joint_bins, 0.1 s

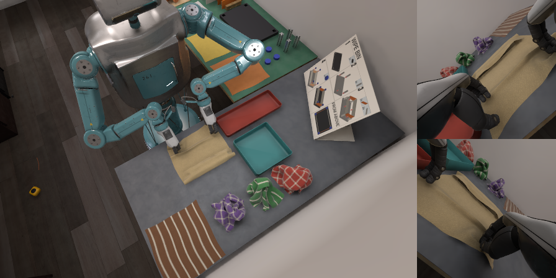R joints 43 28 -68 126 3 -99 72, 419 -79 773, 3 0 -100, 100 -2 3, 0, tips 15 46 121, 21 54 124, 4 53 123. L joints 84 37 -109 132 22 -87 104, 417 115 787, 2 0 -100, -100 1 -2, 41, tips 15 -19 124, 21 -75 125, 4 -75 125. Torso joints 235. Base. Camera 912 -132 1781, -40 19 -90, 51 86 -5

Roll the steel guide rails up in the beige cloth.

128 128 128 128 128 128 128 0 128 128 128 128 128 128 128 128 128 127 128 127 127 126 129 128 113 128 128 128 128 128 128 128 128 128 128 128 128 128
